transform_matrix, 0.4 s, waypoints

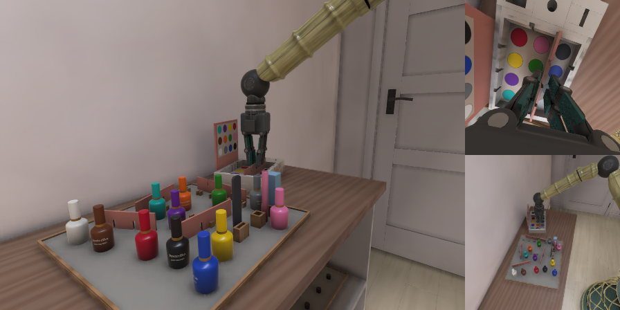R 717 -617 73, 0 1 -100, -100 0 0, 17. Camera 433 110 256, 44 -87 -21, -90 -44 -3
matrix: 0.000 -1.000 0.000 0.717 -1.000 0.000 0.005 -0.617 -0.005 0.000 -1.000 0.073; gripper: 0.017

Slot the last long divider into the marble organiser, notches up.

matrix: 0.181 -0.984 0.000 0.721 -0.984 -0.181 0.006 -0.592 -0.006 -0.001 -1.000 0.101; gripper: 0.021
